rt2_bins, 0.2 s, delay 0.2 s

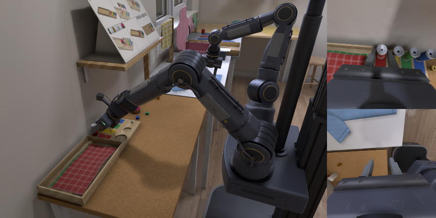R 344 -323 892, 9 0 -100, -99 -9 -9, 46. L 705 216 820, 73 7 -68, 8 -100 -1, 32. Base. Camera 104 907 1405, 33 -80 -50, -93 -37 -1

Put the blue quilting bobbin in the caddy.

0 128 128 128 128 128 128 149 114 120 138 128 131 128 180 128 128 128
